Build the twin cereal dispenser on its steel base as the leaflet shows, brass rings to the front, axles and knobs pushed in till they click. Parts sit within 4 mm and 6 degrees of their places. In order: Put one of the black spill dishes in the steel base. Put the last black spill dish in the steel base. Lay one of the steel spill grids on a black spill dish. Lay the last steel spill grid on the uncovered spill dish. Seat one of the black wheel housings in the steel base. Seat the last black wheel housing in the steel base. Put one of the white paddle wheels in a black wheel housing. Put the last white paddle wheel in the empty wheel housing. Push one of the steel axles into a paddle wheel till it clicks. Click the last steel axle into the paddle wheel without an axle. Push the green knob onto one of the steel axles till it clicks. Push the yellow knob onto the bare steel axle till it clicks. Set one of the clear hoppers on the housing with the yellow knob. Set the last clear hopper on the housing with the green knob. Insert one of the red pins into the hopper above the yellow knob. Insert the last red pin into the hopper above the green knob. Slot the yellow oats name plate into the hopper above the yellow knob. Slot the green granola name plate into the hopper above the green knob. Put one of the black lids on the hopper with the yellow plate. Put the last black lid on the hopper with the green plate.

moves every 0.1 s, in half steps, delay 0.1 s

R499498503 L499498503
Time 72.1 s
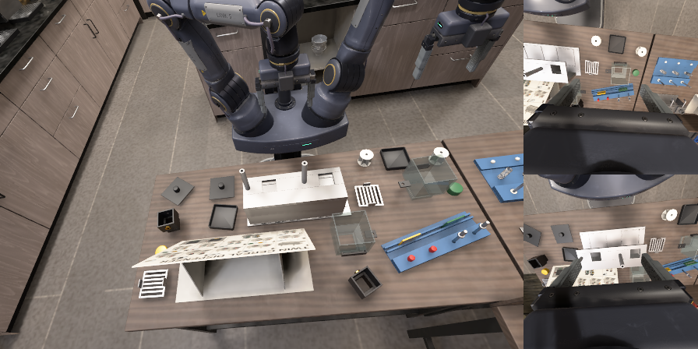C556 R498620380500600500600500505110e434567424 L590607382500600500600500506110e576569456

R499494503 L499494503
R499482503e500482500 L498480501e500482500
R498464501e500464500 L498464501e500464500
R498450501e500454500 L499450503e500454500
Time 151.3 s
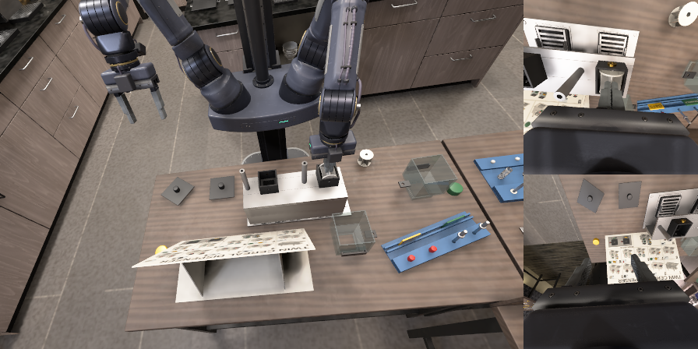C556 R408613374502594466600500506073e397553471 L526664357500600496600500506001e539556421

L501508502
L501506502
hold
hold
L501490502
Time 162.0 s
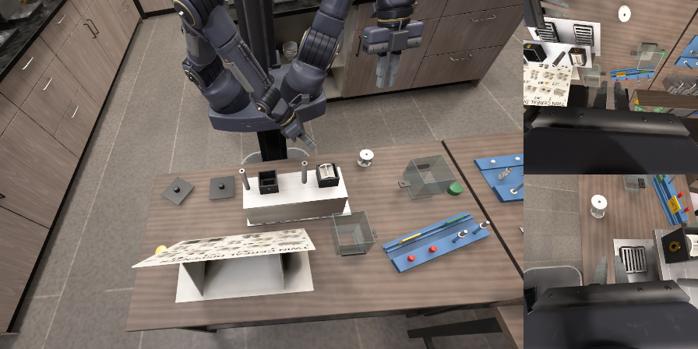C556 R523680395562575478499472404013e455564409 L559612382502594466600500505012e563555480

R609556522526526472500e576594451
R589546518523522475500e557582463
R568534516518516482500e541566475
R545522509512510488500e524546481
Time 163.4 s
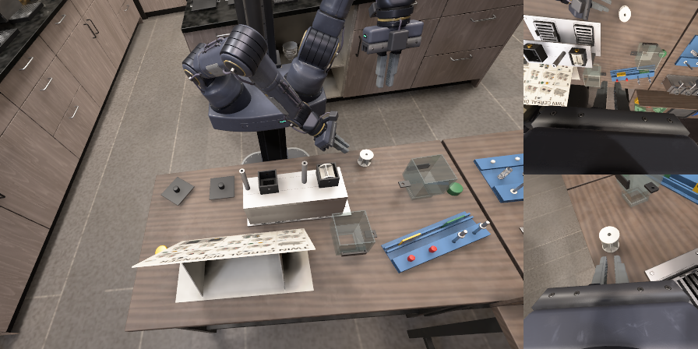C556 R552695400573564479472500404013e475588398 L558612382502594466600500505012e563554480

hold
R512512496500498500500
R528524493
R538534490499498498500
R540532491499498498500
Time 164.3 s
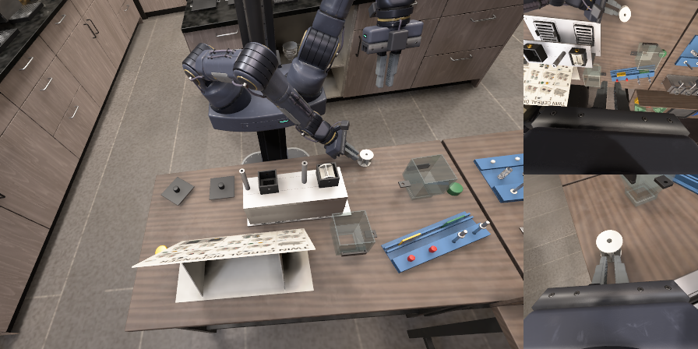C556 R562704397574564480474500403013e481599396 L558612382502594466600500505012e563554480

R506504499
hold
R500500500
hold
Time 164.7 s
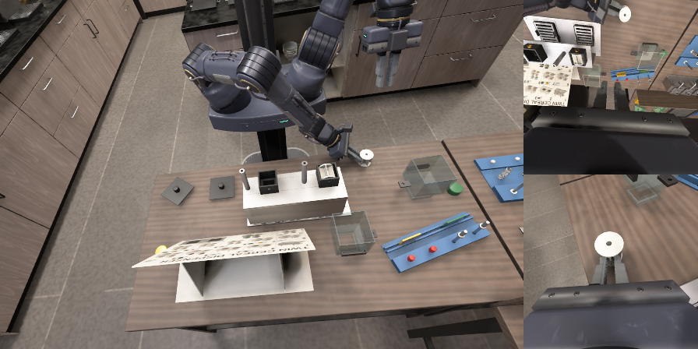C556 R564706397574564480474500403013e482601396 L558612382502594466600500505012e563554480

hold
hold
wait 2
R488474499496496504500e500468518
R477450494487492511500
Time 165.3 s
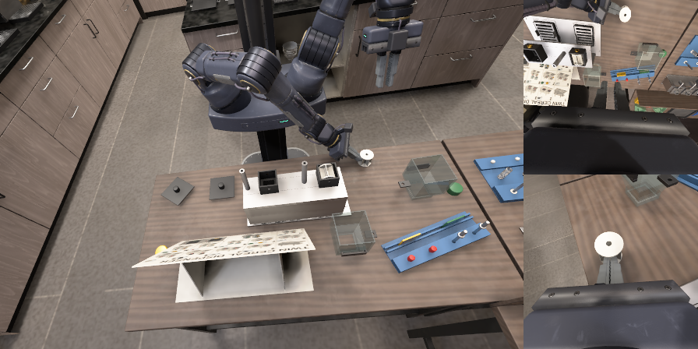C556 R564706396574564480474500403001e482600397 L558612382502594466600500505012e563554480

R454428485472482520500
R430424476460472531500
R418422469455466540500
R413424469452464544500
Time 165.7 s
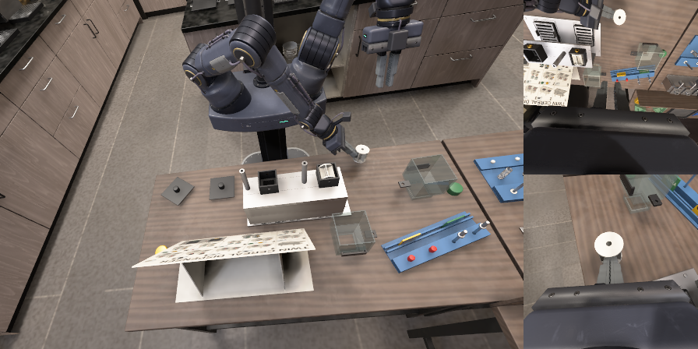C556 R556694393568570477487481403001e480584406 L558612382502594466600500505012e563555480

R411424468455462544500
R408426467459460547500
R405428462464460549500
R405432462466460548500
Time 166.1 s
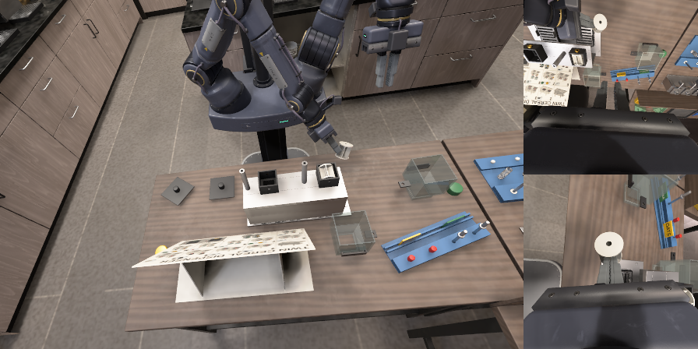C556 R535677386549582469528452417001e470562428 L558612382502594466600500505012e563555480

R400432460468460549500
R400434460469458551500e442460535
R402438459472458552500
R403438457470458553500
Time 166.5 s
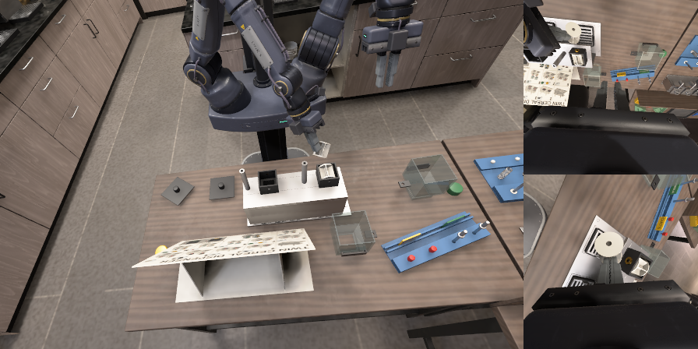C556 R518665379532587463562451439001e461554434 L558612382502594466600500505012e563554480

R405442453467456554500
R408448449466454553500
R409466442468454552500
R408480436468456549500
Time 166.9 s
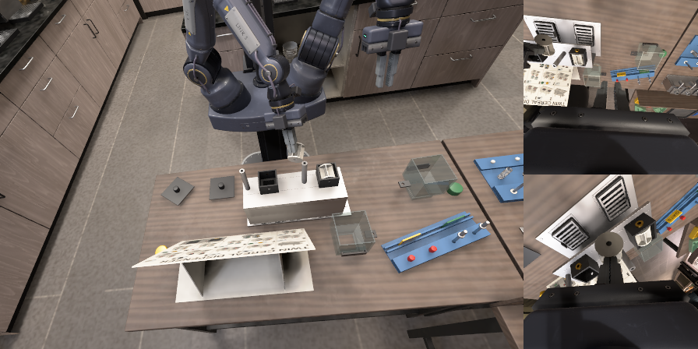C556 R496652367512585449594473477001e451549441 L558612382502594466600500505012e563554480

R422496442475464539500
R442504455482474527500
R463508469488484517500
R478506482492492511500
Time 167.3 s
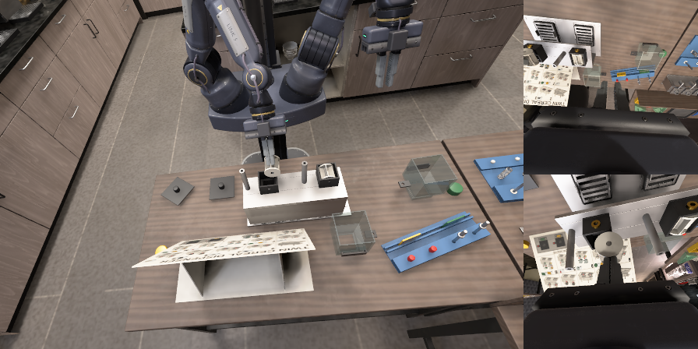C556 R482652356505578437600496503001e454550441 L558612382502594466600500505012e563554480

R488502493
hold
R496498502500500500500
hold
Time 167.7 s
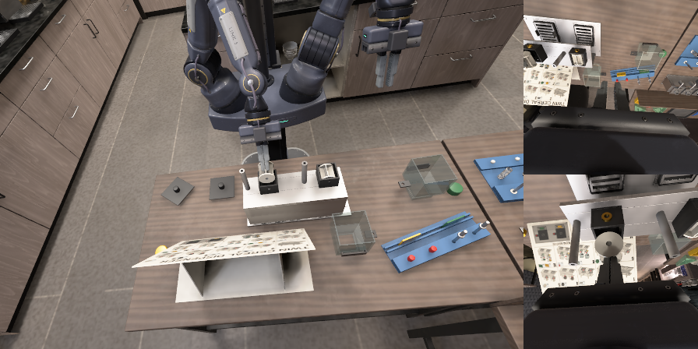C556 R480653354504577436600500505001e456551441 L558612382502594466600500505012e563554480

hold
R500498500500498500500
R500500500
R498510501
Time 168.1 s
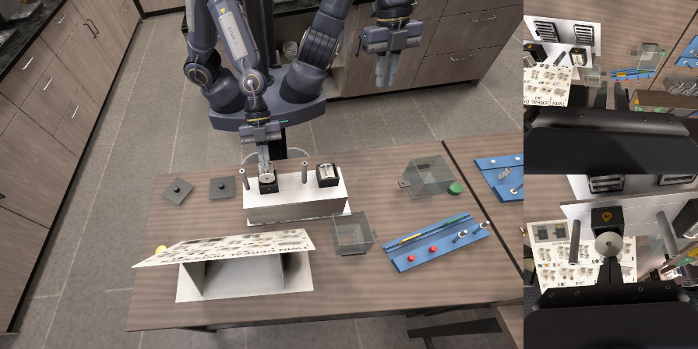C556 R480653354504577436600500506001e456551441 L558612382502594466600500505012e563554480

R496520502
R499530503
R499534503
R498536501
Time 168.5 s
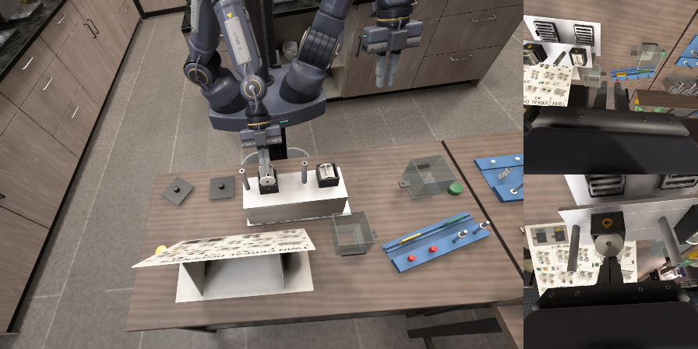C556 R480658354504577436600500506001e461553441 L558612382502594466600500505012e563554480

R498536501
R499528503
R497518504
R496508502
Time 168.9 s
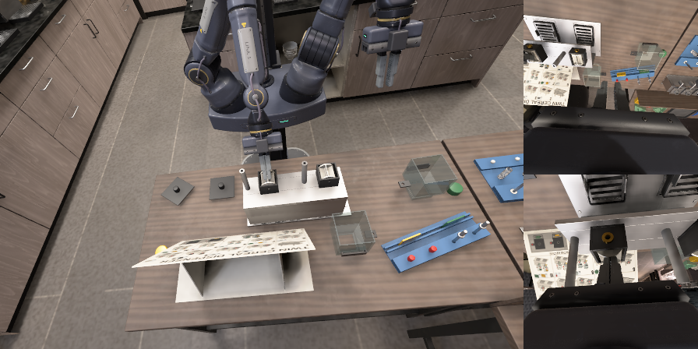C556 R480664354504577436600500506001e473559442 L558612382502594466600500505012e563554480

hold
hold
hold
R499498503500500500511
hold
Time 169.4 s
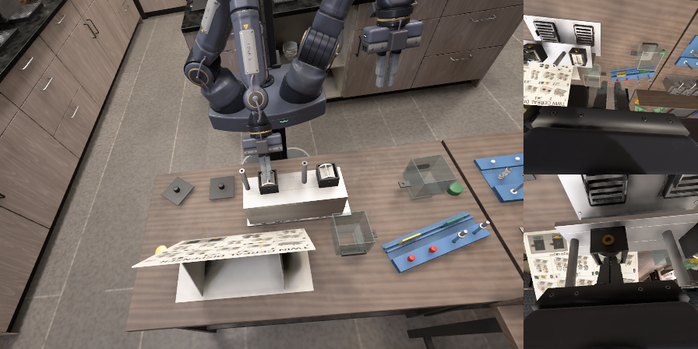C556 R480665354504577436600500506001e475560442 L558612382502594466600500505012e563554480

R498498501
hold
hold
hold
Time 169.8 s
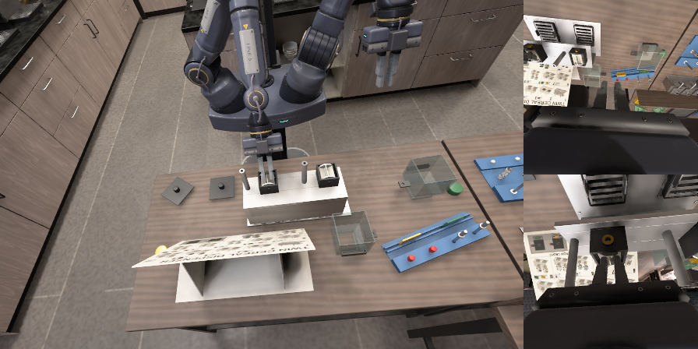C556 R480665354504577436600500506012e475560442 L558612382502594466600500505012e563554480

hold
hold
R496478520 L513514487500488496500
R492454538 L532532471500478491503
R477430545502496504500e369434520 L550552453498466487500
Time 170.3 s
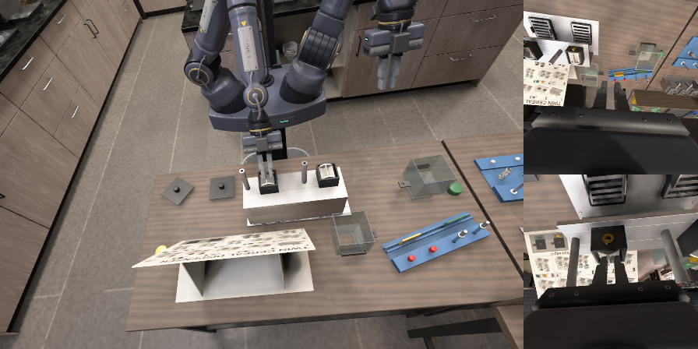C556 R480662356504577436600500506012e473559443 L561614380505594467599498511012e562554479

R454420534506492508509e320434497 L565562441496460482508
R423426498511488513500 L573572431495454480500
R399450463515484517519 L572572429493456481508
R389472441517480516500 L576576429489456483500
